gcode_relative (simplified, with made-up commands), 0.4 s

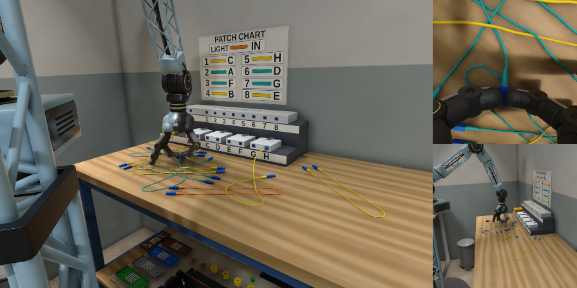R 594 -325 24, 1 3 -100, 22 97 3, 2, tips 0 -15 158, 30 98 175, 0 11 160, -30 100 174. Base. Camera -366 -271 347, 94 -19 -28, -21 -98 -4

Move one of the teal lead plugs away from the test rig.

G91 G1 X3.0 Y20.0 Z-12.4 A-0.4 B-0.1 C5.8 S0.0
M100 (thumb) 0.0 -2.3 0.9
M100 (index) 0.0 -1.5 0.7
M100 (middle) 0.0 3.5 2.2
M100 (ring) 0.0 -1.4 0.5
